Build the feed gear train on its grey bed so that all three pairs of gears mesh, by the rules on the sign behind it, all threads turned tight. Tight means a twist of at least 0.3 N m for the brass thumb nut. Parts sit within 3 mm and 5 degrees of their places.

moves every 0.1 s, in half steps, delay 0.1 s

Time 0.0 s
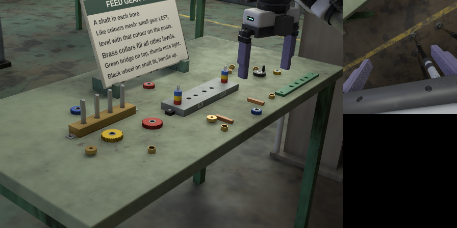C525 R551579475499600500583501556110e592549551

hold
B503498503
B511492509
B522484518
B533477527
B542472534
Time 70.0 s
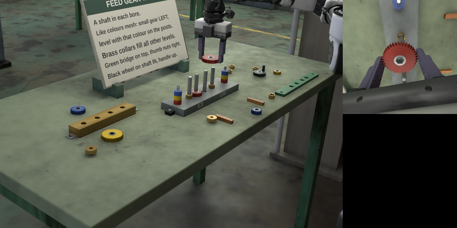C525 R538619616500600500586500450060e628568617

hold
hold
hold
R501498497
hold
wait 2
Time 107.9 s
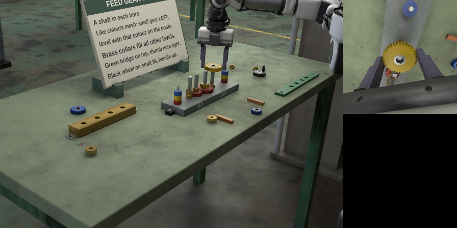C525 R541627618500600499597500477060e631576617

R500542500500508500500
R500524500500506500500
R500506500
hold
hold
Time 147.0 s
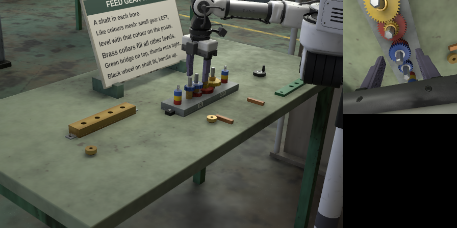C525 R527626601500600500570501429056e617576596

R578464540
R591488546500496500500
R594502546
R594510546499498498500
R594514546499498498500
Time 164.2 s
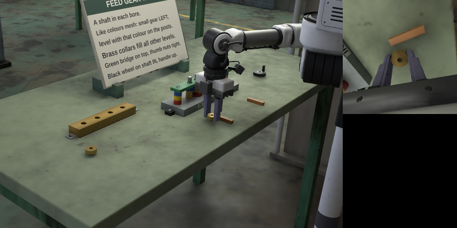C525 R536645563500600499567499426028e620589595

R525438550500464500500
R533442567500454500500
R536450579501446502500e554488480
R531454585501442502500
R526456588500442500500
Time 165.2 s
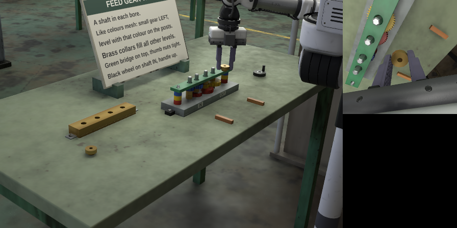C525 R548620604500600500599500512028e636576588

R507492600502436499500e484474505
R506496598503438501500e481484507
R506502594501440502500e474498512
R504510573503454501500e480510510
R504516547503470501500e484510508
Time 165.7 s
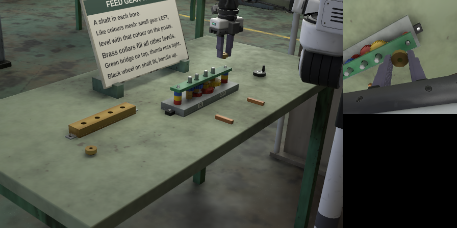C525 R551619631500600499577501563028e631573590

R500514522502484499500
hold
hold
hold
R507510493498492501505
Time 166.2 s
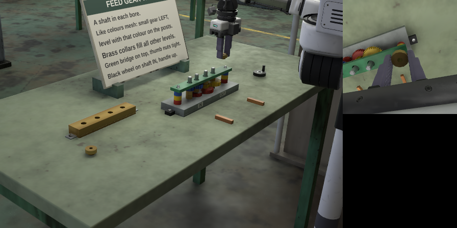C525 R551621635500600500571499571028e629574591

R513520487498484501500
R514522489501484502500
R509518492500490500500
R504516495500494500500
R501514497500498500500
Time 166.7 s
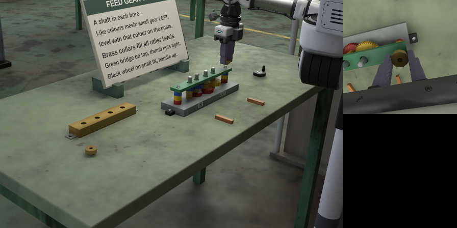C525 R554626632500600500563500578029e633577590

R500508500
hold
hold
R500502500497546499490
R500502500497590499500
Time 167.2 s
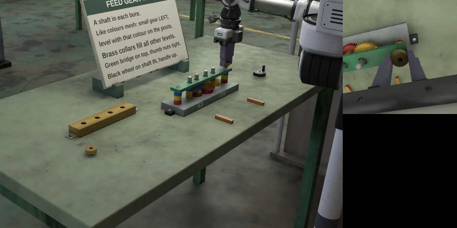C525 R554627632500600501565500576029e633578590

R500502500497608499500
R500502500498608501500
R502502499498608501500e500498500
R502502499497610499500
R502502499498610501500
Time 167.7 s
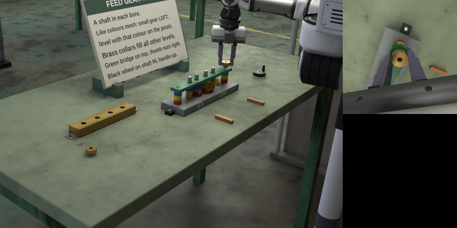C525 R553627632500600501599500486028e633576590

R502502499498608501500
R503502501497608502500
R503502501498610501500e500498500
R503502501498610501500
R502502499498610501500
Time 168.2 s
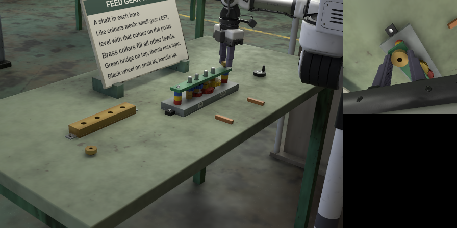C525 R553627632500600501539501408028e633574590

R502502499498610501500
R503502498498608501500
R503502498498608501500e502496499
R503502498498608501500
R503502498498610501500
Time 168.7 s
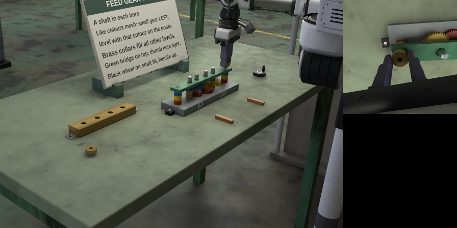C525 R553627633500600501442501418028e633571589

R503502498498610501500
R503502498498608501500
R503502498498608501500
R501502497498610501500e503494498
R501502497498610501500
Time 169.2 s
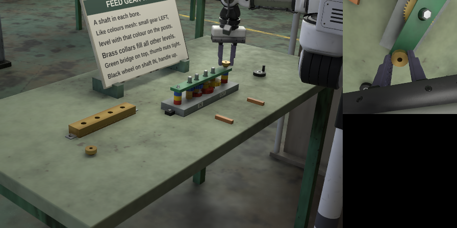C525 R553627633501600501400501507028e632567589

R501502497498608501500
R501502497498608501500
R501502497498610501500
R501502497498610501500
R501502497498608501500
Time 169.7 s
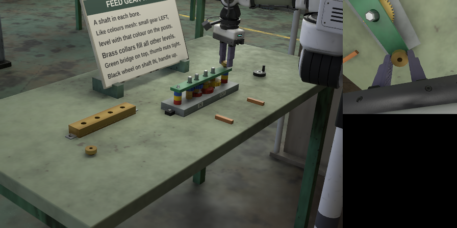C525 R554627633500600500454500589028e632563588

R501502497498600501510e501490497
R499502498498566501508
R499502498498528501500
hold
hold
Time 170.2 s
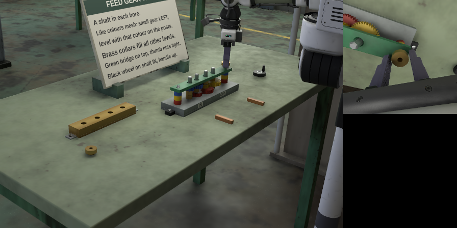C525 R554628632500600500514500599038e631560588

R500500500501500502500
hold
R500500500500500500500
hold
hold
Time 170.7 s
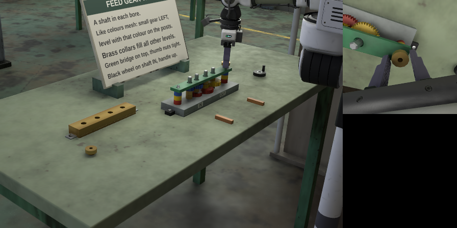C525 R554628632500600500514500599036e632560587

R500498500500454500500
R500498500500408500500
R500500500500392500500
R500502500501390502500
R501500502501390502500
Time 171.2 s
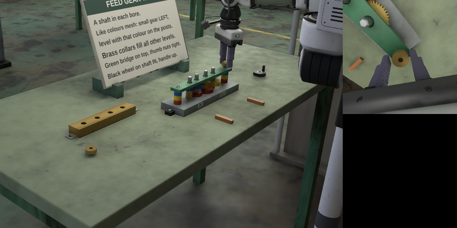C525 R554628632500600500452500588036e632563588

R500500500502390499500
R500500500502390499500
R500500500501390502500
R500500500501390502500
R500502500500390500500
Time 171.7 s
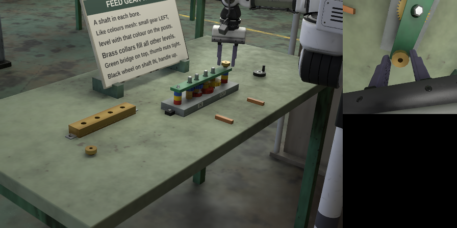C525 R554628632499600500400499503036e633567589

R500500500500390500500
R500500500501390502500
R500500500501390502500
R500500500502392499500
R500500500502392499500e499518503
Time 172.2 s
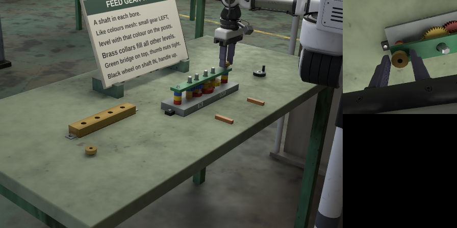C525 R554628632500600500446500416036e633571589

R500500500501390502500
R500500500500390500500
R500500500500390500500
R500500500500390500500
R500500500501390502500
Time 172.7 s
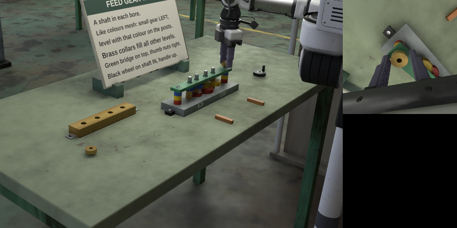C525 R554628632500600500544500410036e633574590

R500500500501390502500
R500500500500390500500
R500500500500390500500
R500500500500390500500
R500500500503390501500
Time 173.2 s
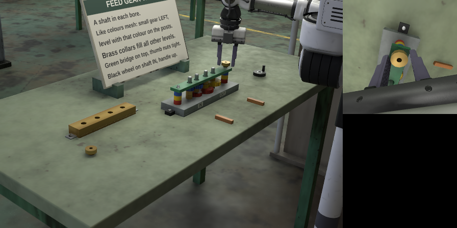C525 R554628632500600500600500492036e633576590

R500500500501390502500
R500500500500390500500
R500500500502398499463
R500500500502440499500
R500500500500490500500
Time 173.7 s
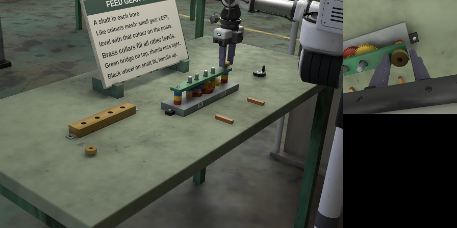C525 R554628632500600500563500577036e633578590

R500500500500546500500
R500500500500588500500
R500500500498606501500
R501500502498610501500e500500500
R501500502497612499500
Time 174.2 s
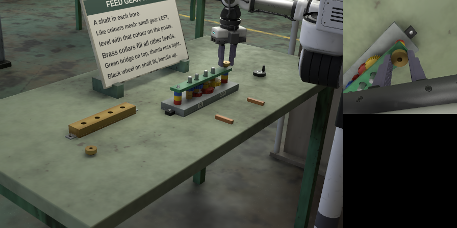C525 R553628632500600500597500526028e633577590

R501500502498610501500
R501500502498610501500
R503500501497610499500
R503500501497610499500
R503502501498612501500e502498499
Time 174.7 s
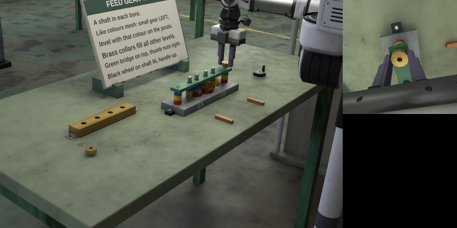C525 R553628632500600501572501431028e633575590

R503502501498612501500
R504502500497610499500
R504502500498610501500
R504502500498610501500
R503502498497610502500
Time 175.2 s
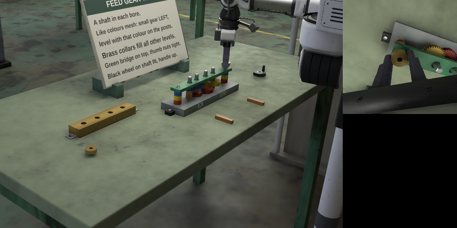C525 R553628633500600501477501403028e633572589

R503502498497610502500e503496498
R503502498497610502500
R503502498497612502500
R503502498497612502500
R502502496497610502500e503496498
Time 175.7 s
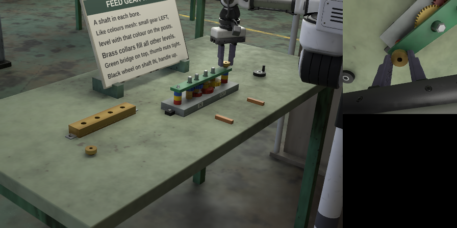C525 R553628633501600501404501471028e632569589

R502502496497610502500
R502502496497610502500
R501502497498610501500
R501502497498610501500
R501502497499610503500
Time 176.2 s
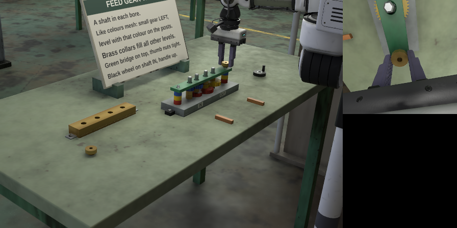C525 R554628633501600500426500567028e632565589

R501502497499610503500e502490496
R499502498498610501500
R499502498498602501510
R499502498498568501508
R499502498498528501500
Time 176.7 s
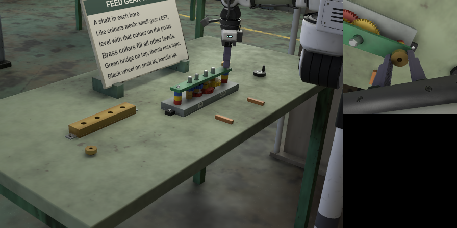C525 R554628632500600500513500599029e631561588

R500500500501508502500
hold
hold
hold
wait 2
R500500500500456500500
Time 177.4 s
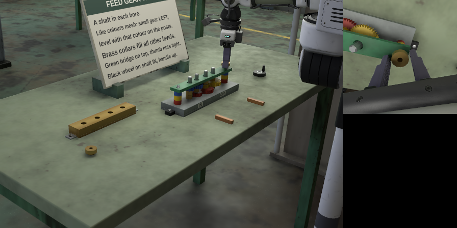C525 R554628632500600500520500598036e632560587

R500500500500412500500
R500500500500398500500
R500500500500396500500
R500500500501396502500
R498500501501396502500
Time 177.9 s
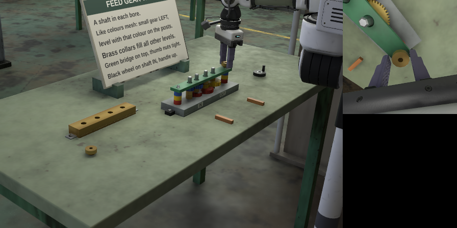C525 R554628632500600500451500587036e632564588

R500502500502396499500e500520504
R500500500502396499500
R500500500501396502500
R500500500501398502500
R500500500500398500500
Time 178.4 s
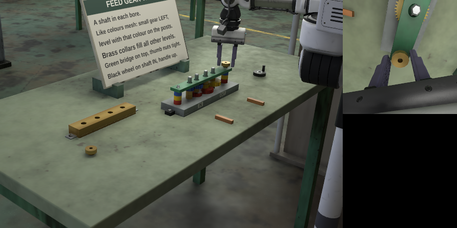C525 R554628632500600500400500509036e633568589

R500500500500396500500
R500500500501396502500
R500500500501396502500
R500500500502396499500
R500500500502396499500
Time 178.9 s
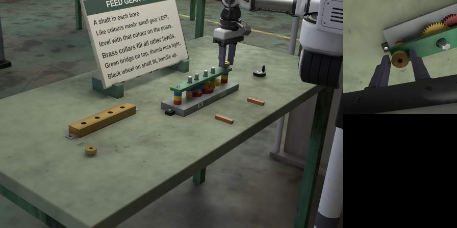C525 R554628632499600500437499423036e633571589

R500500500500396500500
R500500500500396500500
R500500500501396502500
R500500500501396502500
R500500500500398500500
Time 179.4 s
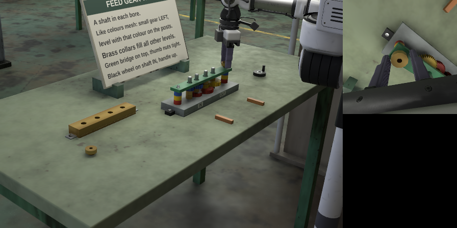C525 R554628632500600500529500404036e633574589

R500500500500398500500
R500500500500396500500
R500500500500396500500
R500500500501396502500
R500500500501396502500
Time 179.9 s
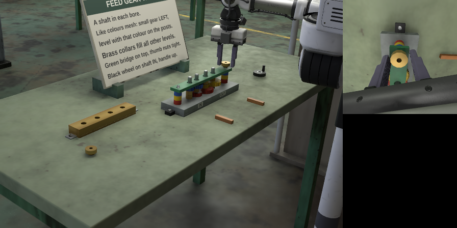C525 R554628632500600500595500470036e633576590

R500500500502396499500
R500500500502396499500
R500502500500396500500
R500502500500404500463
R500500500500444500500
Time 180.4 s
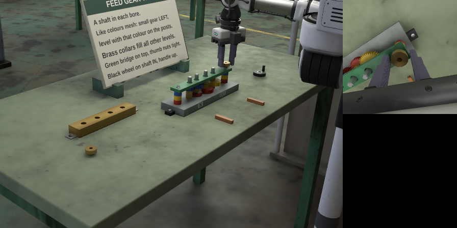C525 R554628632500600500578500562036e633577590

R500498500500492500500
R500500500500546500500e498504501
R500500500500588500500
R500500500500608500500
R501500502500610500500
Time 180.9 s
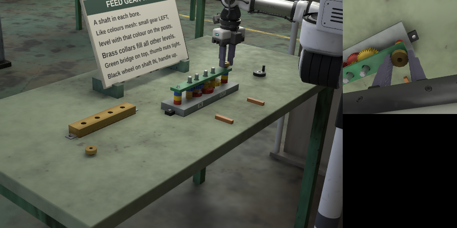C525 R554628632500600500584500555028e633578590

R501500502499610498500
R501500502499610498500
R501500502497610499500
R503500501497610499500e500498500
R503500501497612499500
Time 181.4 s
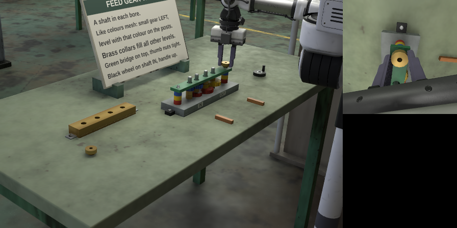C525 R553628632500600501590501456028e633575590

R503500501497612499500
R503500501497610499500
R503500501497610499500
R504500500498610501500
R504500500497610502500e502496499
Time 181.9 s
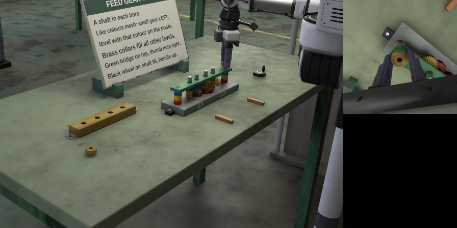C525 R553628633500600501508501400028e633573590

R503500498497612502500
R503500498497612502500
R503500498497610502500
R503500498497610502500e503496498
R503500498497610502500
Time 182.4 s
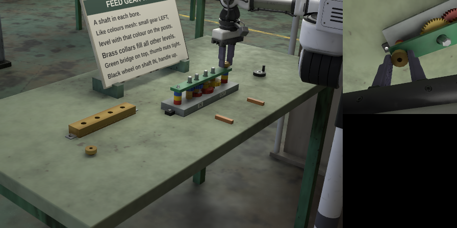C525 R553628633501600501418501442028e632570589

R502500496497610502500
R502500496497610502500
R502500496498610504500
R501500497499612503500e507494496
R501500497499612503500
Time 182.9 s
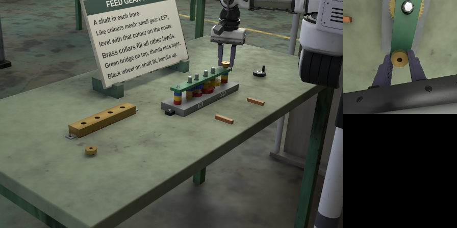C525 R554628633501600501408501540028e632567589

R501500497499610503500
R501500497499610503500
R499500498499610503500
R499500498499602503500
R499500498499564503500
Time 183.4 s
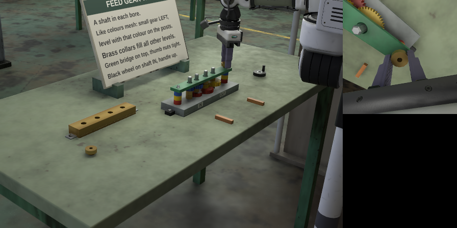C525 R554628633501600500488500599028e632563588

hold
R499500498501504502500
hold
hold
R500500500499502503510
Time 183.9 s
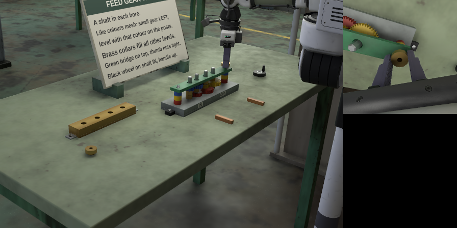C525 R554628632500600500517500599028e631561588

R500500500499504503508
R499500498501504502500
hold
hold
hold
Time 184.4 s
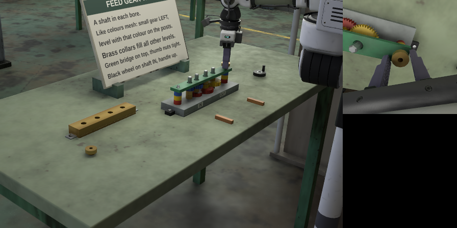C525 R554628632500600501520499598036e632561588

hold
hold
R500500500500454500500
R500500500500408500500
R501500502500392500500
R501500502500390500500e505528504
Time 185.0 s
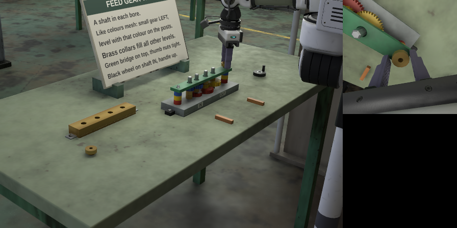C525 R554628632500600500476500597036e632563588

R500500500500390500500
R500502500501390502500
R498500501501390502500
R500500500502390499500
R500500500502390499500
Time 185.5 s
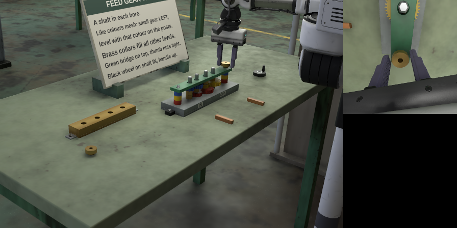C525 R554628632500600500404500529036e633568589

R500500500501390502500
R500500500501390502500
R500500500500390500500
R500500500500390500500
R500500500501390502500
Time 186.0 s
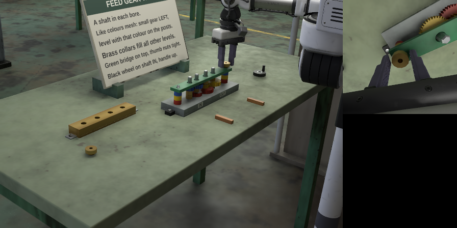C525 R554628632500600500426500433036e633571589

R500500500501390502500
R500500500500390500500
R500500500500390500500
R500500500501390502500
R500500500501390502500
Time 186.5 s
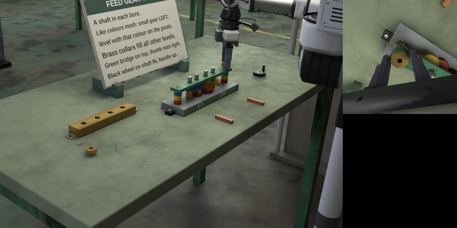C525 R554628632500600500520500402036e633574590

R500500500503390501500
R500500500502390499500
R500500500500390500500
R500500500500390500500
R500500500500390500500
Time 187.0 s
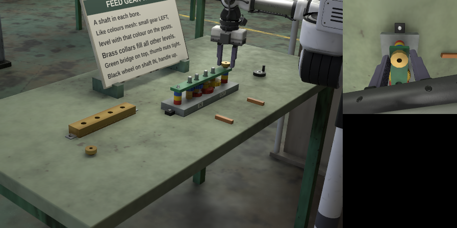C525 R554628632500600500594500467036e633576590

R500500500500390500500
R500500500501390502500
R500500500501390502500
R500500500500398500464
R500500500500440500500
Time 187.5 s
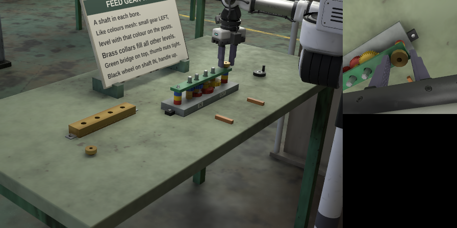C525 R554628632499600500577501564036e633578590

R500500500500490500500
R500500500500546500500
R500500500500588500500e498502501
R500500500499606498500
R501500502499608498500
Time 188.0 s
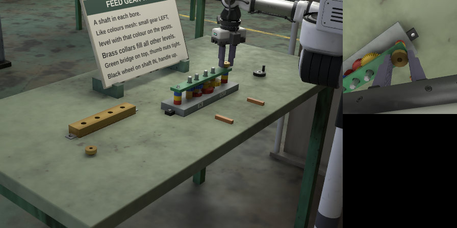C525 R553628632499600500591501541028e633578590

R501500502499610498500
R501500502499610498500
R503500501497608499500
R503500501497608499500
R503500501497610499500e500500500
